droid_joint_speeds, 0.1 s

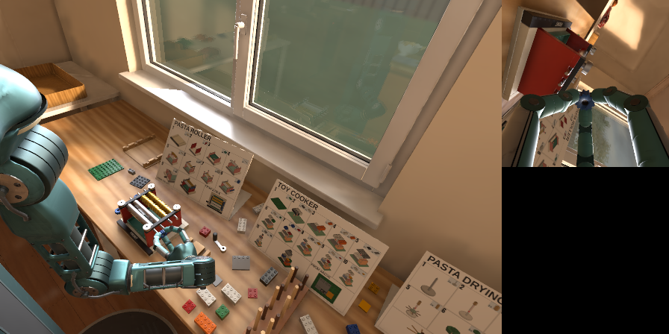R joints 26 -3 93 41 -111 -118, 302 102 141, -13 99 -9, -7 8 99, 18, tips 0 -17 152, 15 9 152, -15 9 152. Torso joints 687. Base. Camera 161 -458 918, 49 58 -64, 81 -57 10

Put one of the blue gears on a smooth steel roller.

[0.00, -0.01, 0.06, 0.01, -0.04, 0.04, 0.98, 0.000, 0.000, 0.000, 0.000, 0.000, 0.000, 0.000, 0.000, 0.000, -0.087, 0.000, 0.000, 0.00]
